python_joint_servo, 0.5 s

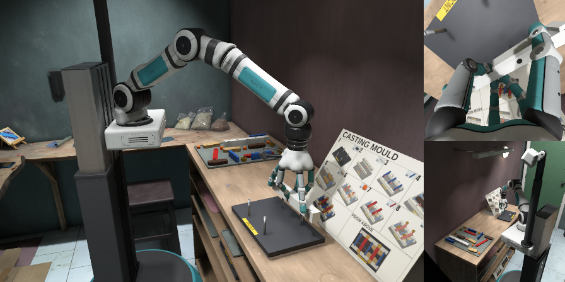R joints 36 52 72 -2 57 -50, 591 -391 105, -2 -2 -100, 97 26 -2, 18, tips 0 -18 145, 89 -29 145, 9 13 146, -10 13 146, -100 -33 140. Torso joints 713. Base. Camera 295 -1234 584, 6 94 -33, 100 -7 -3
arm.servo_j([0.625, 0.899, 1.259, -0.031, 0.989, -0.868])
arm.gripper.move(0.018)
arm.move_thumb(0.000, -0.018, 0.145)
arm.move_index(0.089, -0.029, 0.145)
arm.move_middle(0.009, 0.013, 0.146)
arm.move_ring(-0.010, 0.013, 0.146)
arm.move_little(-0.100, -0.033, 0.140)
torso.move(0.713)
base.move(0.000, 0.000, 0.000)

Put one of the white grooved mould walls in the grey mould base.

arm.servo_j([0.625, 0.937, 1.256, -0.032, 0.955, -0.875])
arm.gripper.move(0.003)
arm.move_thumb(0.000, -0.004, 0.137)
arm.move_index(0.090, -0.030, 0.145)
arm.move_middle(0.004, 0.002, 0.140)
arm.move_ring(-0.005, 0.002, 0.140)
arm.move_little(-0.101, -0.032, 0.139)
base.move(0.000, 0.000, 0.001)
